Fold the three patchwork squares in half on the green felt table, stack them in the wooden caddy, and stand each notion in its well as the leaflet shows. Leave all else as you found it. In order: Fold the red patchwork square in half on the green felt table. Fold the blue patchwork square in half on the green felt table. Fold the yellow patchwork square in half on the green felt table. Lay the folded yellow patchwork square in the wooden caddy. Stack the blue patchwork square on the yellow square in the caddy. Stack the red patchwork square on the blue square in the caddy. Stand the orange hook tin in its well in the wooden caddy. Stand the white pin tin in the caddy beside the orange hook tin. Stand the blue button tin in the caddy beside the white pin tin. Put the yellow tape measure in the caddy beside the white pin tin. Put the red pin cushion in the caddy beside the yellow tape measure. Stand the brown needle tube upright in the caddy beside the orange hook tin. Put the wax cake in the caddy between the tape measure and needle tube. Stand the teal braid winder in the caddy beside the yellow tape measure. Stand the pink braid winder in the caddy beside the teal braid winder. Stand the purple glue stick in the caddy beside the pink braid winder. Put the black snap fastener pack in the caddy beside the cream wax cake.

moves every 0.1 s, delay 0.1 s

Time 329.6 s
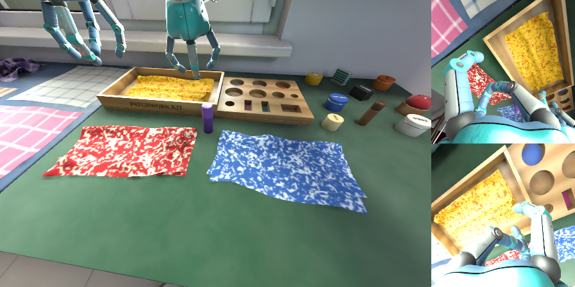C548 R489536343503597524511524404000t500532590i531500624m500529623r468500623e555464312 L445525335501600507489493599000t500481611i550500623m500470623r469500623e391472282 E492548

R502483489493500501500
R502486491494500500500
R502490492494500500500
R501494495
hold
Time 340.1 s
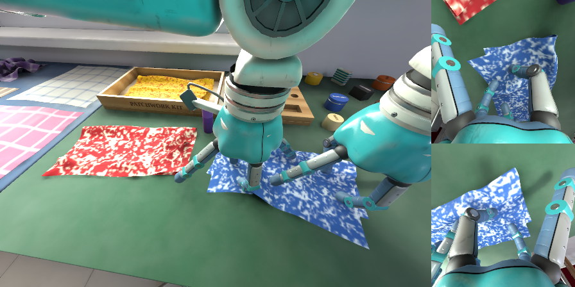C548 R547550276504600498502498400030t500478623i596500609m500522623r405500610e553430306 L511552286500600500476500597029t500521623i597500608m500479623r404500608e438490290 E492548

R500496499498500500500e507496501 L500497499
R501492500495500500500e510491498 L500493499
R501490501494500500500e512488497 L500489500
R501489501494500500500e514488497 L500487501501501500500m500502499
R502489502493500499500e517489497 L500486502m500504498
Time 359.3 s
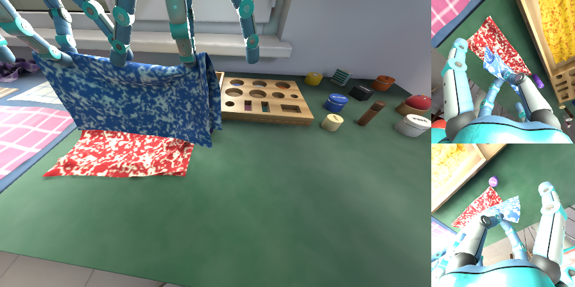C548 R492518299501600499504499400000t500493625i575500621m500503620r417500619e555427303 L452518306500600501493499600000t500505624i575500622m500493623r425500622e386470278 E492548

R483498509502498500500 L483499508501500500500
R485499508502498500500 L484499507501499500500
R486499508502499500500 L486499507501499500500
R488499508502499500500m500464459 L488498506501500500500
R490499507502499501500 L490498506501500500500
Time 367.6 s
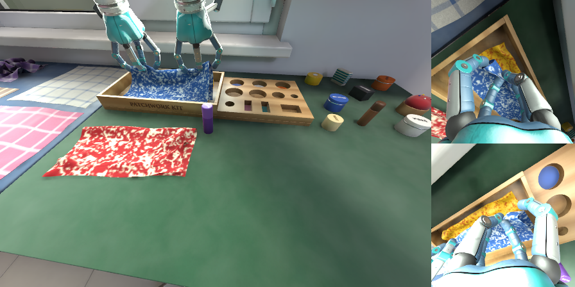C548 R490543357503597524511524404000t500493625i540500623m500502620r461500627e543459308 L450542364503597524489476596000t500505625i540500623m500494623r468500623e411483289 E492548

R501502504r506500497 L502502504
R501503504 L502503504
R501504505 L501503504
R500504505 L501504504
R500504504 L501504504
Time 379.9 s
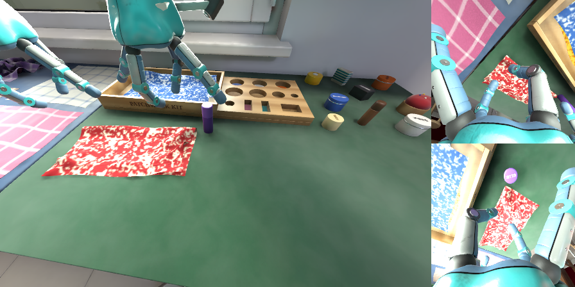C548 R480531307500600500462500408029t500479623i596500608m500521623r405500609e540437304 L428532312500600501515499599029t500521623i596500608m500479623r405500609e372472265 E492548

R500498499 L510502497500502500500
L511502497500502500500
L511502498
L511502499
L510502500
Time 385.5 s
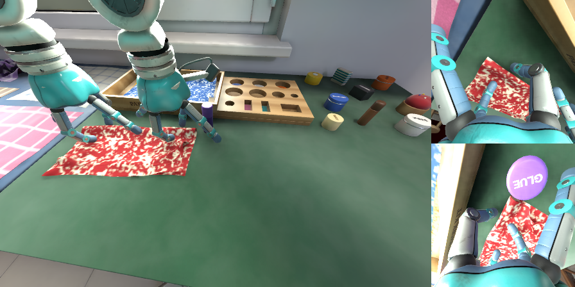C548 R479553308500600505459504409027t500479623i596500608m500520623r405500609e533450304 L438552312500600500518500598036t500524623i596500608m500475623r405500610e380485270 E492548

R501501499t500505500m500495500 L500501499t500495500m500505500
Rt500505500m500495500 L500500499t500495500m500505500
R500500499t500505500 L500500498t500495500m500505500
R500500499t500505500m500496501 L500501498t500495500m500505500
R500501499t500505500m500496500 Lt500495500m500505500
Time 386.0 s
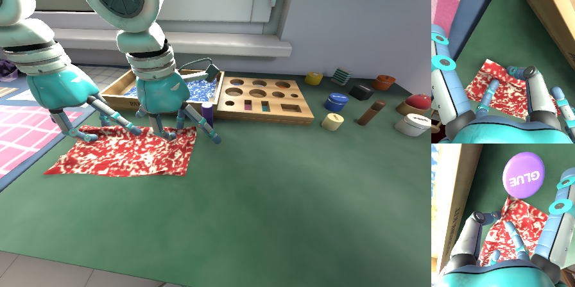C548 R479553308500600505459505409012t500488623i596500608m500513623r405500610e532450304 L438552311500600500518500598021t500516623i596500608m500481623r405500610e379485270 E492548

R500501499t500505500m500496500 Lt500495500m500505500
R500501499t500505500m500496500 L500501499t500495500m500505500
Rt500505500m500496501 Lt500495500m500505500
Rt500505500 Lt500495500m500504500
Rt500506499m500496500 Lt500495500m500504501
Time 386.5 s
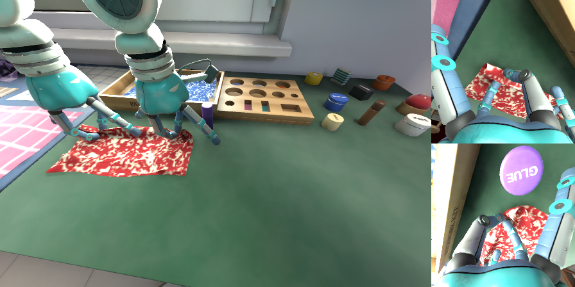C548 R479553307500600505459505409000t500494624i596500608m500508623r405500610e532450304 L438552311500600500518500598008t500509623i596500608m500487623r405500610e379485269 E492548

Rt500507499m500494502 Lt500494499m500505500
Rt500509495i499500501m500488496r499500499 L499501499t500494499m500503500
Rt500523483i496500503m500471477r501500501 Lm500500499
Rt500534469i495500504m500460453r503500503 Lt500485490i499500501m500521487r500500499
Rt500536465i495500504m500458445r506500504 Lt500473478i497500502m500537469r502500502
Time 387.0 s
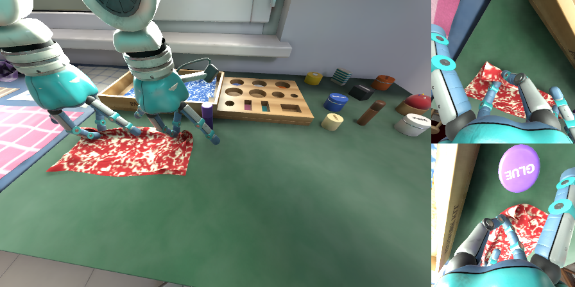C548 R476554301500600505459505409000t500498624i595500609m500504625r406500610e529451298 L435553305500600501518499598002t500505624i596500608m500489624r405500610e376486264 E492548

Ri495500504m500457446r507500505 Lt500467467i495500504m500544451r505500504
Rt500534467i495500504 Li495500504m500543452r505500504
Rt500533467i494500504r506500504 Li495500504r505500504
Ri494500504r506500504 Li495500504r505500504
R501500499i494500504r506500503 L499499499i494500504
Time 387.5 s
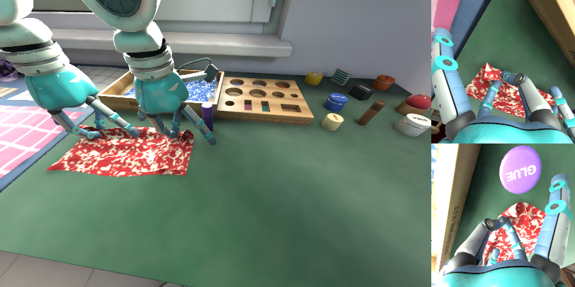C548 R479553307500600505459505409000t500500622i588500615m500506625r413500616e532450304 L438552311500600500518499598000t500503623i591500612m500491623r411500615e379485269 E492548

R501497499500499500500i494500503r506500503 L499496498499501501500i494500504
R500494498i494500503r505500503 L500494498500502501500i494500503m500542453
R500490497t500532468i494500503r505500503 L500491498500503500500i495500503
R500488497500499499500t500530470i495500502m500455444 L500488498500503500500i495500503
R500488498i496500502r502500501 L500488498500503500500
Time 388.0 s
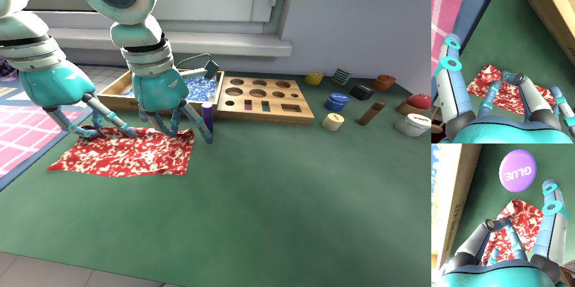C548 R479550306500600505460505408000t500503621i579500620m500508625r421500621e533448303 L438549310500600500521500598000t500503623i583500618m500491623r415500617e379483269 E492548

R500488498 L501488499500503500500i496500502
R500488497 L501488499500503500500i496500502
R500488496499499500500t500494502i505500498m500495497r495500497 L500489498i496500502
R499489497t500493502i512500494m500496498r489500493 L500490498500502500500
R500491498i515500491r486500491 L500490498500502500500
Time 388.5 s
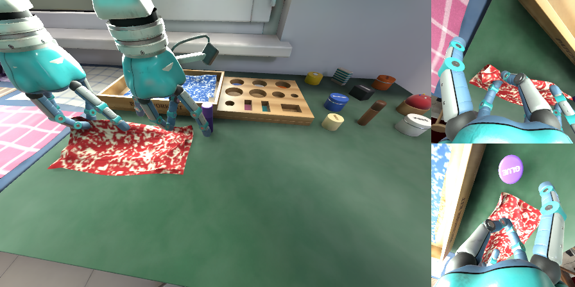C548 R479545305501600504462504408000t500503621i576500621m500508626r423500621e534444303 L438544309500600500526500597000t500503623i577500621m500491623r415500617e378480269 E492548

R500492498t500508493i504500497m500481488r496500498 L500492498500502500500
Rt500510493i494500503r506500503 L500495499
Rt500505496i494500504m500489493r506500504
Rt500501499i494500503m500494497r506500503
Ri498500501r502500501
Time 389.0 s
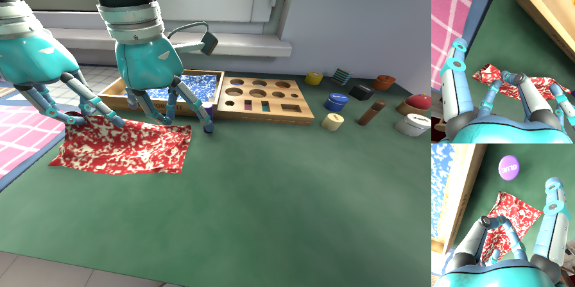C548 R479542305501600504462504408000t500498622i582500618m500506624r418500618e534442303 L438541309500600500528500596000t500503623i576500621m500491623r415500617e377479269 E492548

Ri501500500m500495497r499500500
R501499501t500498500i505500497m500499498r495500498
R502499504499502500500t500489500i510500494m500508499r490500494
R503500505t500483500i511500492m500515500r487500491
R503500504499502501500i511500492
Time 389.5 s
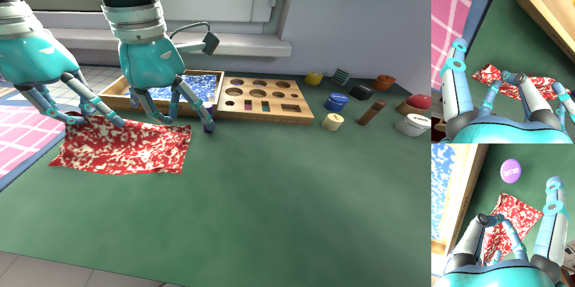C548 R479542306501600503460503408004t500491622i587500616m500508623r413500616e535442303 L438541309500600500528500596000t500503623i576500621m500491623r415500617e378479269 E492548

R502501504499503501500i508500494r493500494
R502502504499503500500t500497501m500504500
R502503504500502500500t500500501
R502503503500502500500r499500499
R502503502499502500500
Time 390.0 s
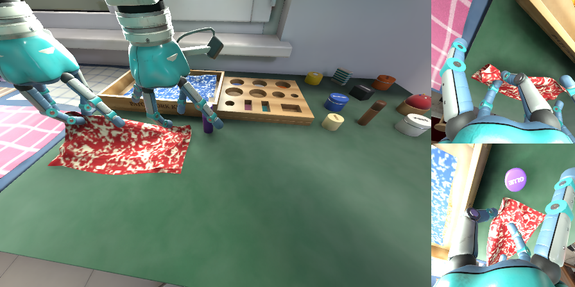C548 R480544309500600502456502410027t500479623i596500609m500520624r404500609e536444305 L438541309500600500528500596000t500503623i576500621m500491623r415500617e378479269 E492548

R501504501499502500500
R501504501500502501500t500501500m500499500
R501504500500502501500
R501504500
R500504500
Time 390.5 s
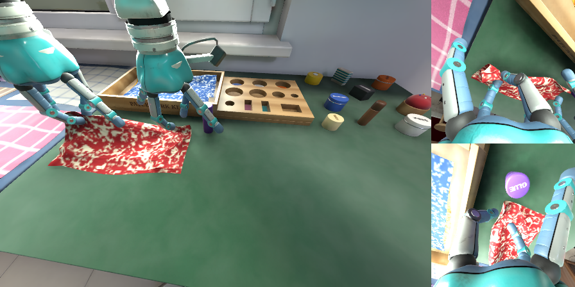C548 R481547309500600500453500412026t500480623i596500609m500520624r404500608e537446305 L438541309500600500528500596000t500503623i576500621m500491623r415500617e378479269 E492548

R500504500500501500500
R500504500
R500505499
R500505499
R500504499
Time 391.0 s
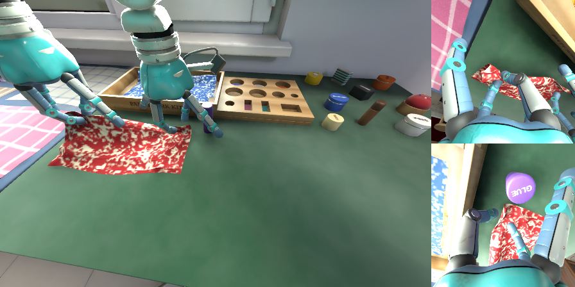C548 R481550310500600500452500412025t500481623i596500609m500519623r404500608e536449306 L438541309500600500528500596000t500503623i576500621m500491623r415500617e378479269 E492548

R500504500
R500504500
R500504499
R501503499
hold
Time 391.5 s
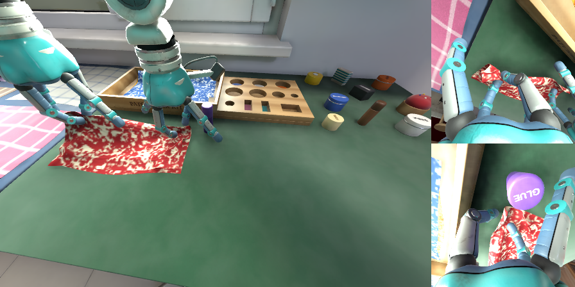C548 R481553310500600500452500412025t500481623i596500609m500519623r404500608e536451306 L438541309500600500528500596000t500503623i576500621m500491623r415500617e378479269 E492548

hold
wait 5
Rt500503500m500496500
R500500499t500505500m500495500
Rt500505500m500495500
Rt500505500m500494500
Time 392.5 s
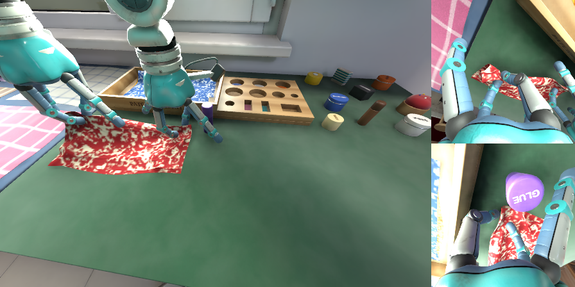C548 R481553310500600500452500412019t500484623i596500609m500516623r404500608e536451306 L438541309500600500528500596000t500503623i576500621m500491623r415500617e378479269 E492548

Rt500505500m500495500
Rt500505500m500495500
Rt500505500m500495500
Rt500505500m500495500
Rt500505500m500495500
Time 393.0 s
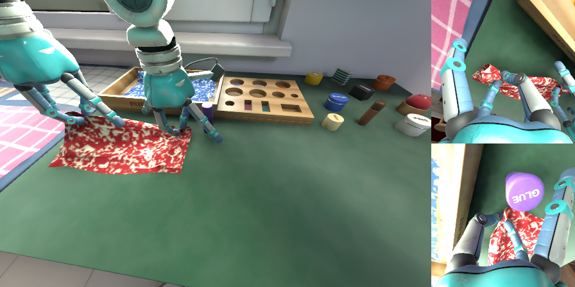C548 R481553310500600500452500412005t500491623i596500609m500510623r404500608e536451306 L438541309500600500528500596000t500503623i576500621m500491623r415500617e378479269 E492548

Rt500505500m500494500
Rt500506500m500493501
Rt500506499m500499499
Rt500508496m500489494
Rt500524484i498500502m500467477r504500503
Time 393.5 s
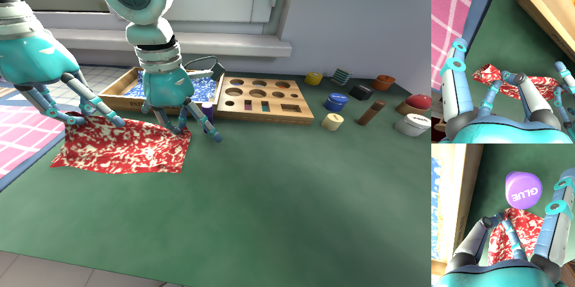C548 R480552310500600500452500412000t500494625i596500609m500508625r404500608e536451306 L438541309500600500528500596000t500503623i576500621m500491623r415500617e377479270 E492548

Rt500533471i496500504m500454456r505500504
Rt500536464i493500506m500451445r505500504
Rt500537464r505500504
R500502498i494500504r505500504
R500502498500500499500i495500504r506500504
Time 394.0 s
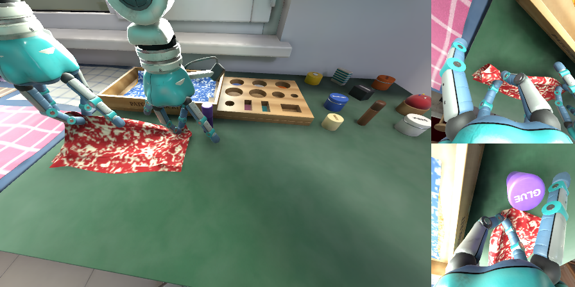C548 R481552310499600500452500412000t500494625i590500614m500505625r410500613e536451306 L438541309500600500528500596000t500503623i576500621m500491623r415500617e377479270 E492548

Rr506500504
R500502497i495500503r506500504
R500503497i497500502r506500503
Rr506500503
Ri498500501m500454444r506500503
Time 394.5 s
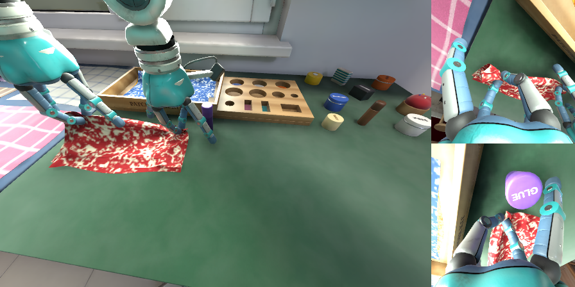C548 R480552309500600500452500412000t500494625i583500618m500505625r418500619e535451306 L438541309500600500528500596000t500503623i576500621m500491623r415500617e377479270 E492548

Rr505500502
Rr504500502
Ri498500501
Ri498500501
Ri498500501
Ri498500501
Ri498500501
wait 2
Ri499500500
hold
R500500497i499500500 L500497499
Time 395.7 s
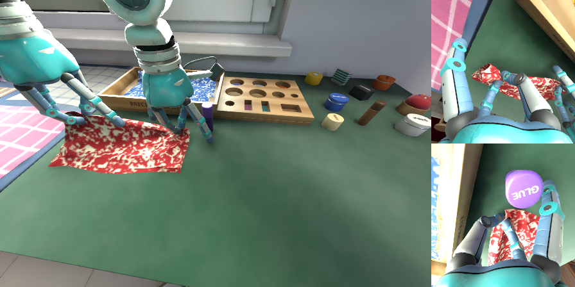C548 R480552309500600500452500412000t500493625i578500621m500504625r425500622e536451306 L438541309500600500528500596000t500503623i576500621m500491623r415500617e378479270 E492548

R500497496i498500501 L500495499
R500494495 L500493499
R500492496m500456445 L500492498
R499491496m500456446 L500493498
R499492495t500536466m500455445 L500493499
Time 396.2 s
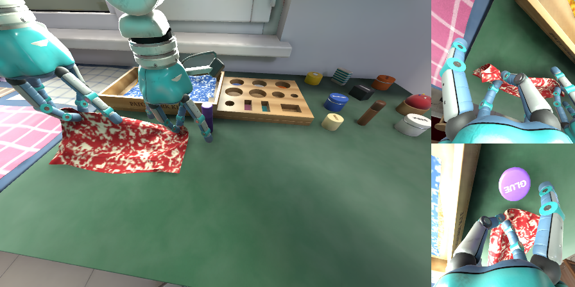C548 R480550308500600500452500412000t500496623i576500622m500505625r425500622e535449305 L438538309500600500528500596000t500503623i576500621m500491623r415500617e377478269 E492548

R499490495t500534467m500454444 L500492499
R499488493 L500490499
R499488494m500453443 L500490499
R499488493 L501491499
R500487493500499500500t500532469m500452442 L501491499500501500500
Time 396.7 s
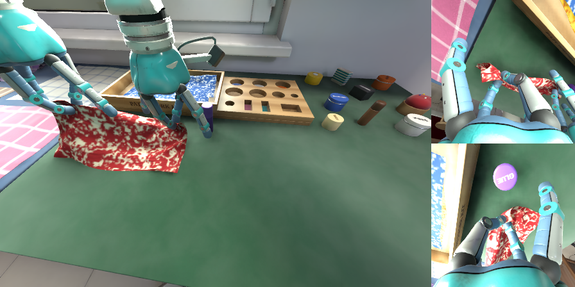C548 R480545306500600500452500412000t500498622i575500622m500507626r425500622e536445305 L438534309500600500528500596000t500503623i576500621m500491623r415500617e377476270 E492548

R500486494 L500489498
R500485495 L500489498
R499486495500499500500 L501490499
R499486496500498499500 L501490500501501500500
R500486496 L501489500
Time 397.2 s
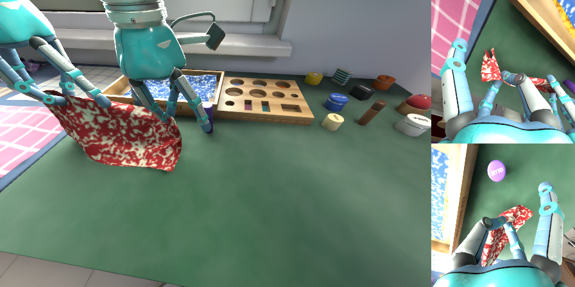C548 R480538303500600500454500411000t500499622i575500622m500507627r425500622e537440304 L438529308500600500529500596000t500503623i576500621m500491623r415500617e377473270 E492548

R500485496501499500500 L500489499
R500485496501499500500 L500489499
R500485496500498500500 L501489500500501500500
R500485497 L501490501
R501486498500499500500 L501490501501501500500
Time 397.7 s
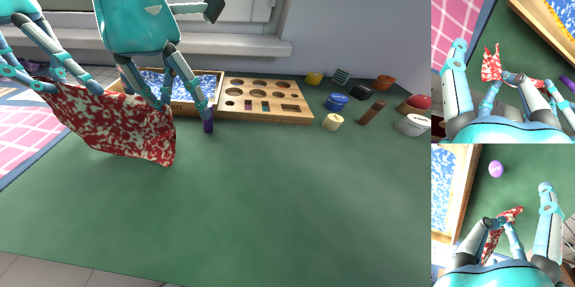C548 R480530302500600501456501410000t500499622i575500622m500507627r425500622e538435303 L438524309500600501531499595000t500503623i576500621m500491623r415500617e376471270 E492548

R501486498501499500500 L501490501
R500486499501498500500 L501490501
R500487501 L501490501501501500500
R501488502500499500500 L501491502
R501487502500499499500 L501492502
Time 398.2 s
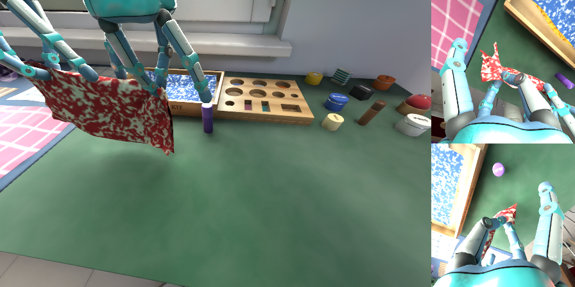C548 R480524302500600502458502409000t500499622i575500622m500507627r425500622e540430302 L439519310500600502532498595000t500503623i576500621m500491623r415500617e377468271 E492548

R501488501500499499500 L501493501500501500500
R501489502500498500500 L501493502
R501491503 L501493503
R501492503501499500500 L501494503501501500500
R501492503501499500500 L501495502
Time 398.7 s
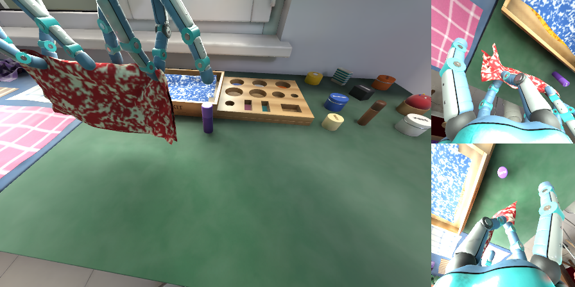C548 R480519304501600502461502408000t500499622i575500622m500507627r425500622e542428301 L439516311500600502533498594000t500503623i576500621m500491623r415500617e378467272 E492548

R501493502 L500495501
hold
R500498500 L500498500
hold
hold
hold
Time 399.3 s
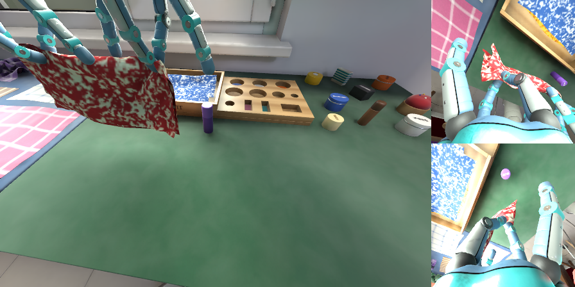C548 R481517305501600503461503408000t500499622i575500622m500507627r425500622e543427301 L439515312500600503534497594000t500503623i576500621m500491623r415500617e378466272 E492548

hold
hold
R500499498
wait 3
R501498502 L501498502
R502497505 L501498505
R502497507 L502498507
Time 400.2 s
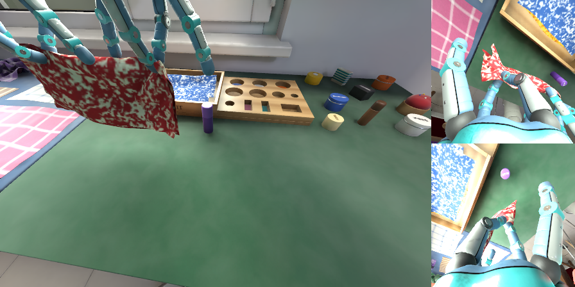C548 R481517305501600503461503408000t500499622i575500622m500507627r425500622e543427301 L439515313500600503534497594000t500503623i576500621m500491623r415500617e378466272 E492548

R502497507 L502498507
R502497508 L502498507501500499500
R502497508501500500500 L502498508
R502497508 L502498509501500500500
R503497509501499500500 L502499509
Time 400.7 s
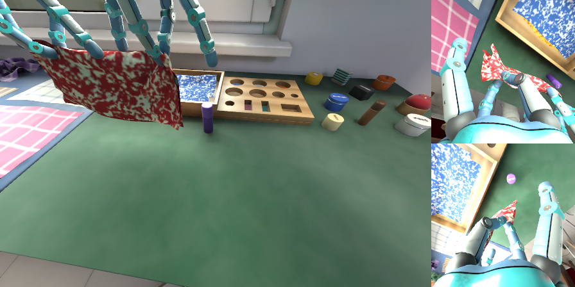C548 R482516310501600504461504408000t500499622i575500622m500507627r425500622e545427302 L440515317501600504534496594000t500503623i576500621m500491623r415500617e380466274 E492548

R503498510501499500500 L503499509502500500500
R503499510502500500500 L503500509
R503501510 L503501510
R504502510501500499500 L503502510502500500500
R504503511501500499500 L504503511
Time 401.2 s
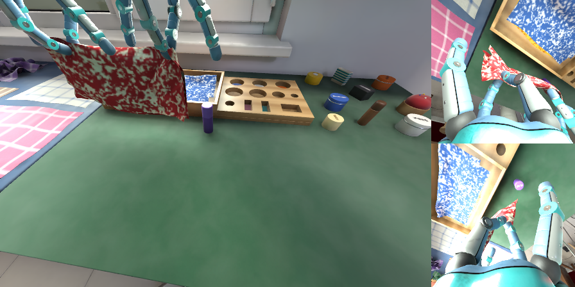C548 R483516316501600506462506408000t500499622i575500622m500507627r425500622e546428303 L442515323501600505534495594000t500503623i576500621m500491623r415500617e383467277 E492548

R503503511502500500500 L504504510502500500500
R504504510502500500500 L504504510
R504504510502500500500 L503504510502500499500
R504505511 L504505510
R504506511502500500500 L504506510502500500500
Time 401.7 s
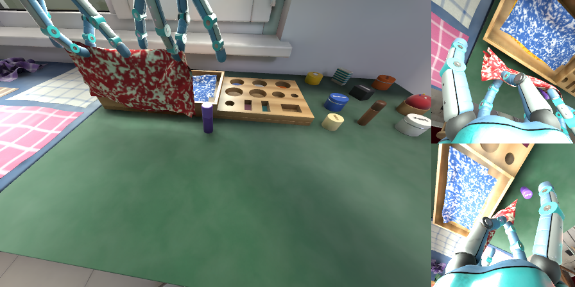C548 R485519322501600509462508408000t500499622i575500622m500507627r425500622e547431304 L444518329501600509534491594000t500503623i576500621m500491623r415500617e386468279 E492548

R504507510 L504507511
R503507510502500500500 L504507510502500500500
R503507510 L503507510
R504507510502500500500 L503507510502500499500
R504507510 L503507510
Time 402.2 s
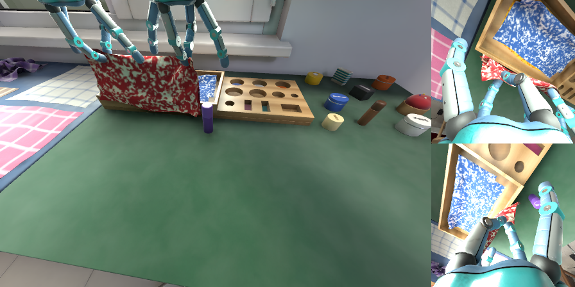C548 R487523328501599511462511408000t500499622i575500622m500507627r425500622e547434306 L445523335501599511533489594000t500503623i576500621m500491623r415500617e390471281 E492548

R502507510502500500500 L502507510502500500500
R502508510 L503508510502500500500
R502508510502500499500 L503508509502500500500
R503507510 L502507510502500500500
R503506510502500500500 L502506510502500500500
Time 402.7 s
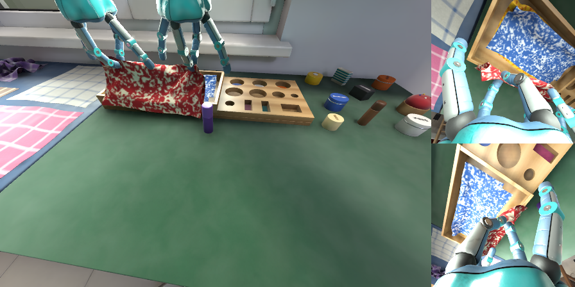C548 R488529334502599514462514409000t500499622i575500622m500507627r425500622e547438307 L447528341502599514533486593000t500503623i576500621m500491623r415500617e394473283 E492548

R502506510 L502506510502500500500
R502506511502500500500 L502506510502500500500
R502506510 L502506510
R501506510502500500500 L501506510502500499500
R501505510 L502505509
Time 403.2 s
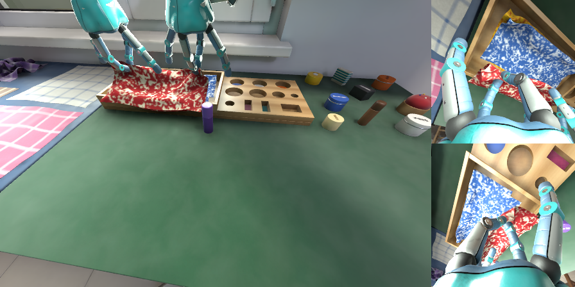C548 R489533340502599517462516409000t500499622i575500622m500507627r425500622e546442308 L448532347502599517533483593000t500503623i576500621m500491623r415500617e398476285 E492548

R501504510502500500500 L501504509502500500500
R502504509 L501504510
R502504509502500500500 L502504509502500500500
R501503509 L501503509
R501502508501500500500 L501502508
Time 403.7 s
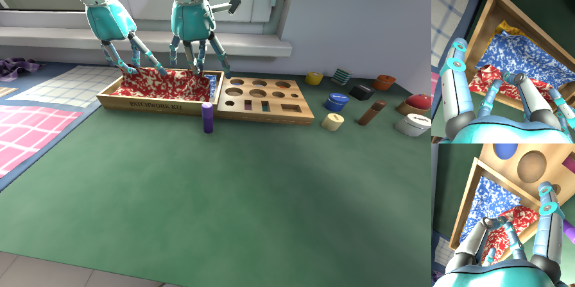C548 R490536346502598520462519410000t500499622i575500622m500507627r425500622e546446309 L449535353502598520533480592000t500503623i576500621m500491622r415500617e401477286 E492548

R501501508501500500500 L502501508502500500500
R501501508502500500500 L501501508
R501501507 L501501507
R501501507 L501501507501501500500
R501500507 L501500506
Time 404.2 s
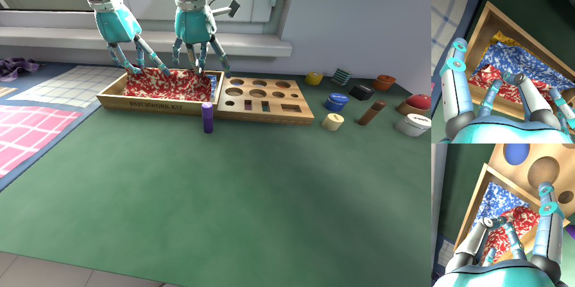C548 R490538351502598522462521410000t500500622i575500622m500507627r425500622e545449309 L449537358503598522533479592000t500503623i576500621m500491622r415500617e405478288 E492548

R501500505 L501500505
L501499503
hold
hold
hold
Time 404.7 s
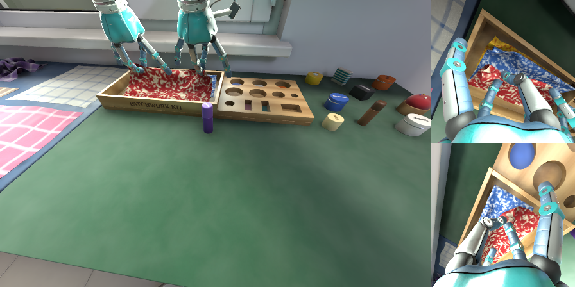C548 R491539354502598522462521410000t500500622i575500622m500507627r425500622e545451309 L450538361503597523534478591000t500503623i576500621m500491622r415500617e407478289 E492548

R500498500
Li494500502r501500500
Li488500503r503500502
Li482500505r510500505
Li483500504r522500509
Li485500502r522500509
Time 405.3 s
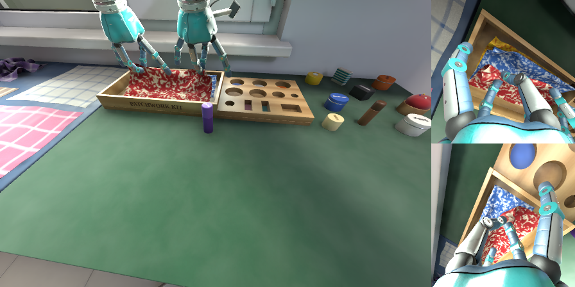C548 R491539354502598522462521410000t500500622i575500622m500507627r425500622e545451309 L450538361503597523534478591000t500503623i566500624m500491622r418500619e407478289 E492548

Li489500500r521500507
Li492500499r517500503
Li492500499
Li493500498r509500500
Li493500498r508500499
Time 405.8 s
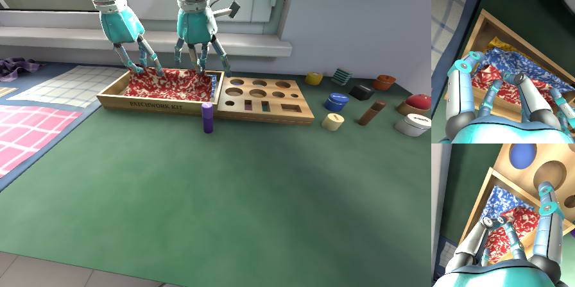C548 R491539354502598522462521410000t500500622i575500622m500507627r425500622e545451309 L450538361503597523534478591000t500503623i548500626m500491622r447500629e407478289 E492548

Li494500498r508500499
Lr508500499
Lr508500498
Ri506500497r505500501 Lr507500498
Ri517500490r510500503 Lr507500498
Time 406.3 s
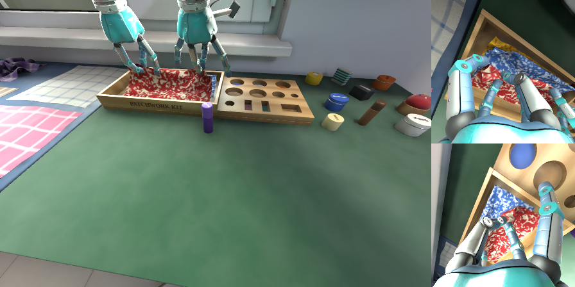C548 R491539354502597522462521410000t500500622i575500622m500507627r425500622e545451309 L450538361503597523534478591000t500503623i540500623m500491622r459500627e407478289 E492548

Ri517500489r522500506 Lr507500497
Ri514500490r522500505
Ri507500493r522500503
Ri507500494r516500501
Ri507500493r512500499
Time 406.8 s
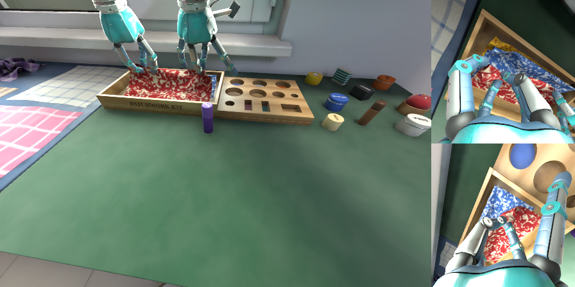C548 R491539354502597522462521410000t500500622i592500612m500507627r448500628e545451309 L450538361503597523534478591000t500503623i540500623m500491622r468500624e407478289 E492548

Rr509500498
Rr508500498
Ri504500496r507500497
Rr507500497
hold
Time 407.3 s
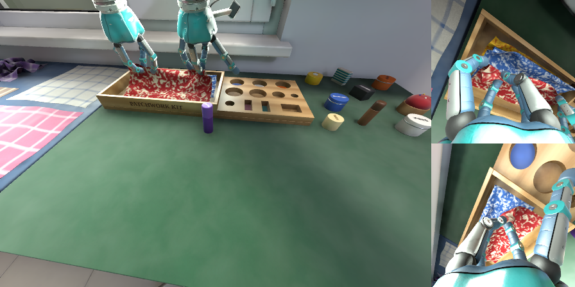C548 R491539354502597522462521410000t500500622i596500609m500507627r464500625e545451309 L450538361503597523534478591000t500503623i540500623m500491622r468500624e407478289 E492548

hold
Ri502500498 L500499500
R500500501 L500500501
R501501503 L501501502
R501502503i501500499 L501501503
